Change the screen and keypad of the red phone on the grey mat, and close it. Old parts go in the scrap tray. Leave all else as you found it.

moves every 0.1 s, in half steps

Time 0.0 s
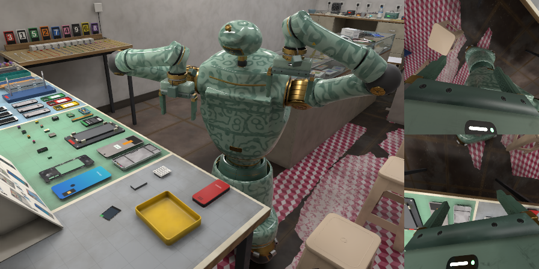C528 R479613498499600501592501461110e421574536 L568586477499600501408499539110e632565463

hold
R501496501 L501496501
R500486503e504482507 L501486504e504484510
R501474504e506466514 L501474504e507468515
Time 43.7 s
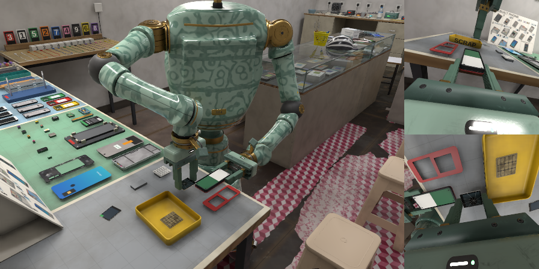C528 R488629420500600500430500428045e432559461 L515642444431498428428499569050e595622539

R420500430500502500500
R431498441
R447500454499502501500
R469506472
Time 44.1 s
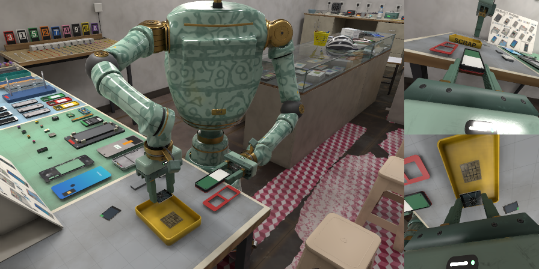C528 R475630407500600500429500429045e430559462 L515642444431498428428499569050e595622539

R489512489
R497512497500500500500
R500506500
R501502501
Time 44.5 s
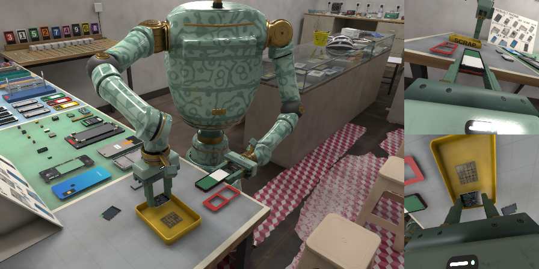C528 R474632407500600500429500429045e430560462 L515642444431498428428499569050e595622539

hold
hold
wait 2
R499508501
R497518503500502500500
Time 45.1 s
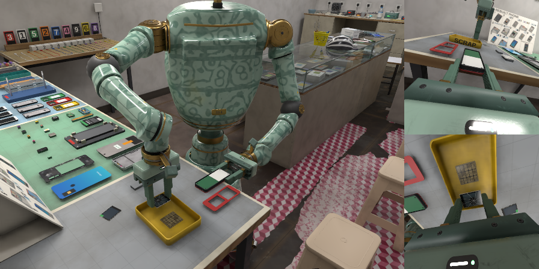C528 R474633407500600500429500429045e430560462 L515642444431498428428499569050e595622539

R499526504500504500500
R499528504
R497522503500502500500
R497514503
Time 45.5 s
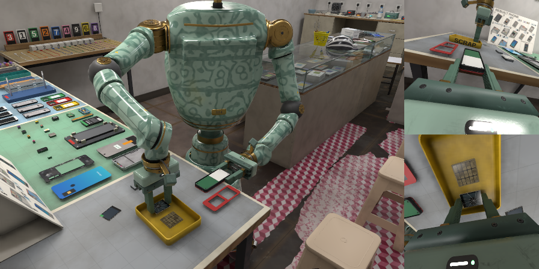C528 R473638407500600500428500431045e431563462 L515642444431498428428499569050e595622539

R499506501
R500502500
R501502501
R501500501500500500505
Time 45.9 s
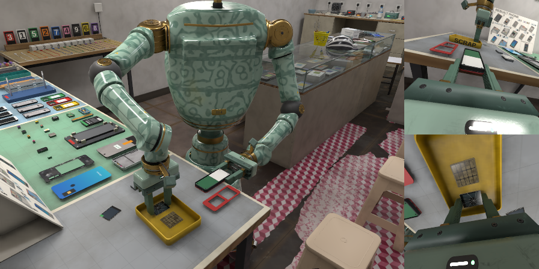C528 R473639407500600500428500431045e431564462 L515642444431498428428499569050e595622539

hold
hold
R499500501
hold
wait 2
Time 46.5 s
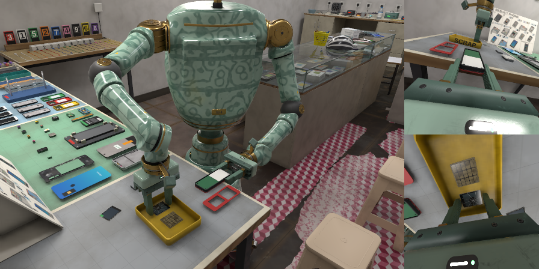C528 R473639408500600500428500431050e431564462 L515642444431498428428499569050e595622539

R500486500
R500472500500502500500
R494452500500508500500
R483444500500518500500
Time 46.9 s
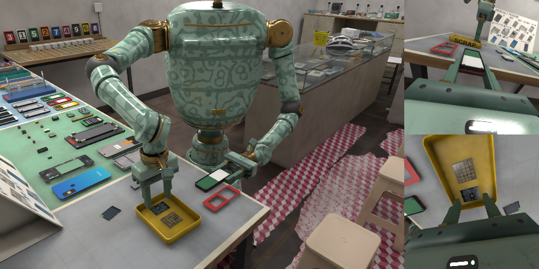C528 R472632407500600500425500434050e429561462 L515642444431498428428499569050e595622539

R462460502500544500500
R438484504500572500494
R422496502500588500500
R419500502500592500500
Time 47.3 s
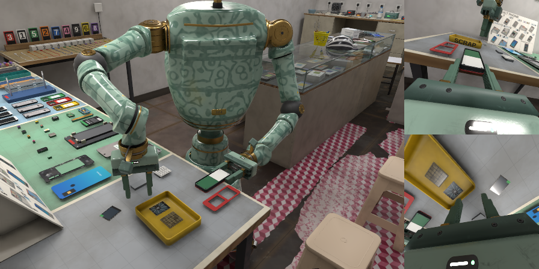C528 R458628408500600500401500484044e420559466 L515642444431498428428499569050e595622539

R422500502500590500500
R429502504500582500500
R446512504500564500500
R463524503501544501500
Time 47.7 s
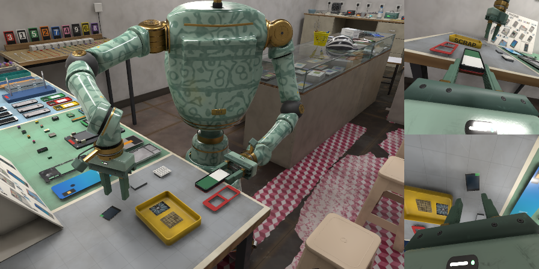C528 R445630408500600500408500539044e412560471 L515642444431498428428499569050e595622539

R483526500500522500500
R494522500
R500514500
R501506501
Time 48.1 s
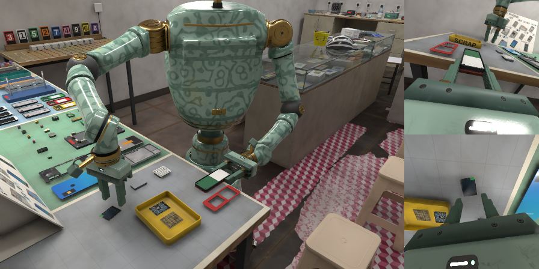C528 R443634408500600500410500544044e412563471 L515642444431498428428499569050e595622539

R501502501
hold
R500500500
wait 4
R497504494500502500500
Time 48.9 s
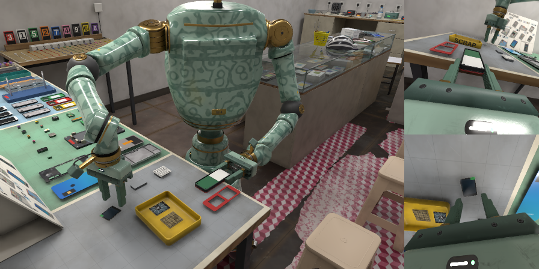C528 R443635408500600500410500544044e412563471 L515642444431498428428499569050e595622539

R494510486500506500500
R493518479500508500500
R490522476500508500500
R493520485500506500500
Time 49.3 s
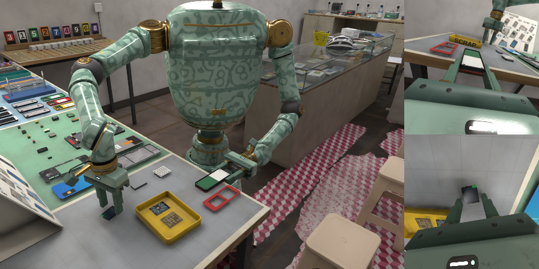C528 R442639404500600500413500549044e416565469 L515642444431498428428499569050e595622539

R499514496
R500508500
R500504500
hold
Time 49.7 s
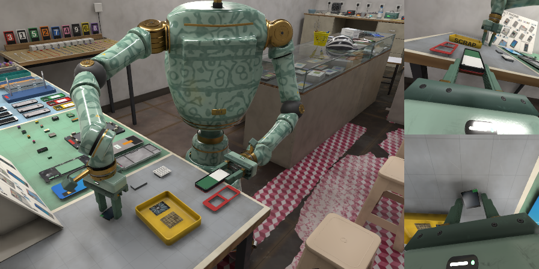C528 R441641403500600500413500550044e418567469 L515642444431498428428499569050e595622539

hold
hold
R500502500500500500490
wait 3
R500490500
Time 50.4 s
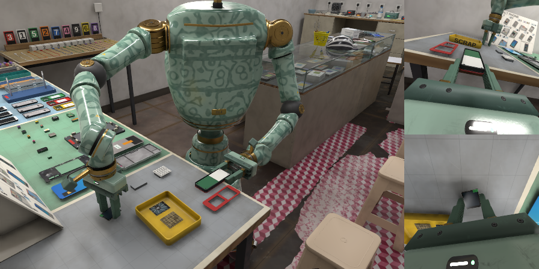C528 R441641403500600500413500550035e418567469 L515642444431498428428499569050e595622539

R501474501
R506458503
R513452507500502500500
R541462521500504500500
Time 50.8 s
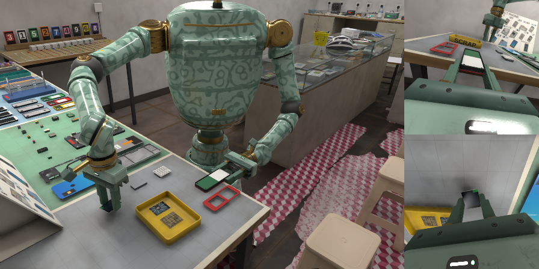C528 R443633404500600500414500550035e415563469 L515642444431498428428499569050e595622539

R574480536500508500500
R595492545500510500500
R602496550501510499500
R605498552503512500500
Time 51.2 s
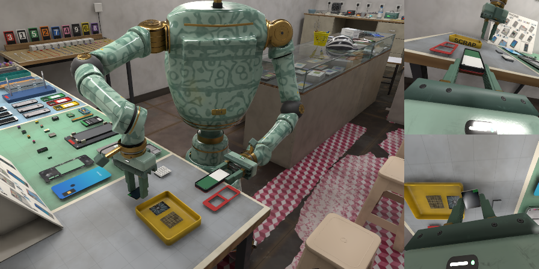C528 R462630413500600500417500556035e417562468 L515642444431498428428499569050e595622539

R607500554501512499500
R607500554500510500500
R605500552500510500500
R604500551501512499500
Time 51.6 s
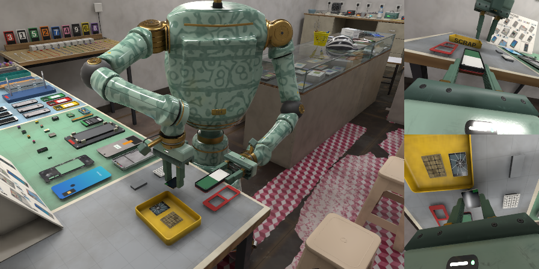C528 R485630425499600500422500563035e426565464 L515642444431498428428499569050e595622539

R602500550501512499500
R588508544500508500500
R568518536500506500500
R537524519
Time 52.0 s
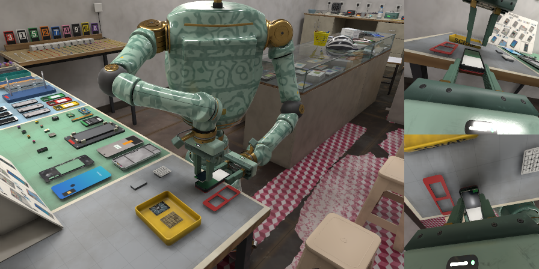C528 R503632434499600500426499568035e438568461 L515642444431498428428499569050e595622539

R511524506
R500518500
R499510501
hold
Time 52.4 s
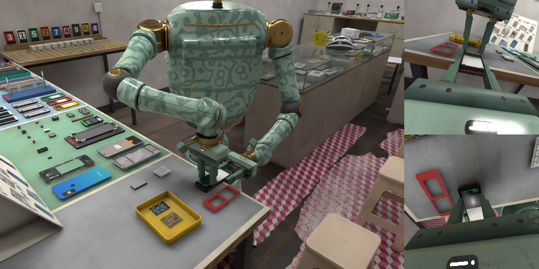C528 R506637435500600500427499568035e440571462 L515642444431498428428499569050e595622539

hold
hold
R500500500
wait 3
R501500501
R503502503
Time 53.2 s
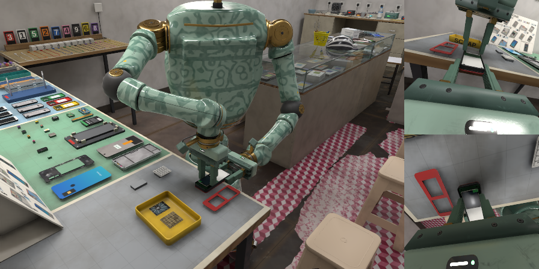C528 R506637435500600500427500568035e440571462 L515642444431498428428499569050e595622539

R503504503
hold
R501502501
hold
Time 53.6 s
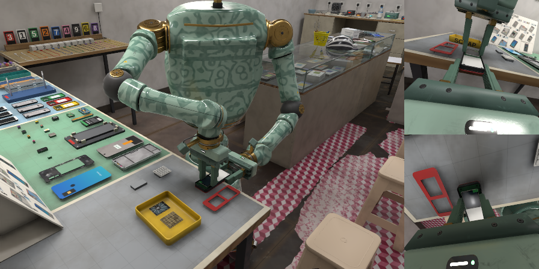C528 R506638436500600500427500568035e440572462 L515642444431498428428499569050e595622539

hold
hold
hold
hold
hold
hold
R499500501500502500500
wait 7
R500500503500500500509
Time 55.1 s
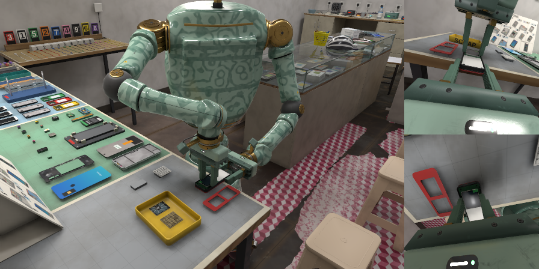C528 R506638436500600500428500569035e440572462 L515642444431498428428499569050e596622539

hold
hold
R500500500
R500492500
R500482500
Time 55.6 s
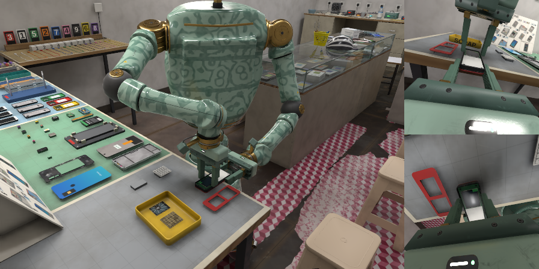C528 R506637436500600500428500569044e440571462 L515642444431498428428499569050e596622539

R485476504
R456478516
R431486528500498500496
R410494535
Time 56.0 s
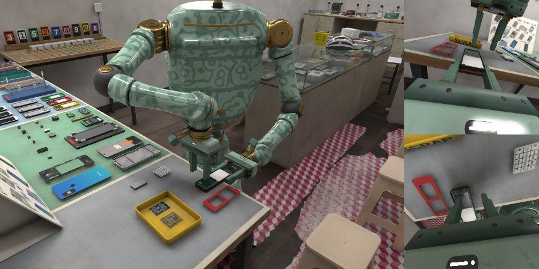C528 R497633439500600500427500569044e430569464 L515642444431498428428499569050e595622539

R401498538500498500500
R400500539500496500500
R409502537
R427504529
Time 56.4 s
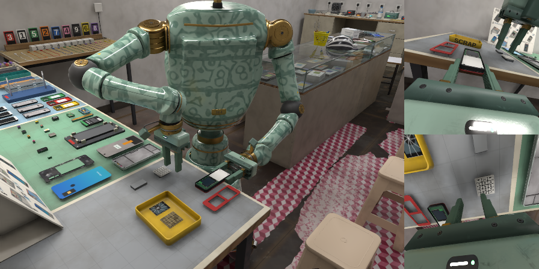C528 R477633447500600499426501567040e410567473 L515642444431498428428499569050e595622539

R451508519
R477514509
R494514503
R499510501501500501500
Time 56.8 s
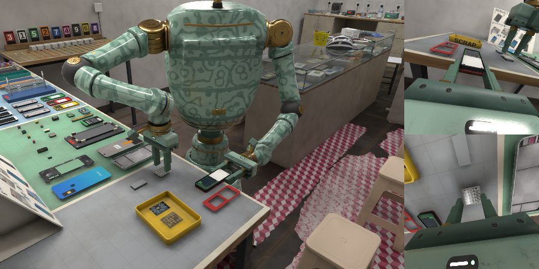C528 R470635450500600500426500567040e405567478 L515642444431498428428499569050e595622539

hold
hold
R500500500
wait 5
R500504500
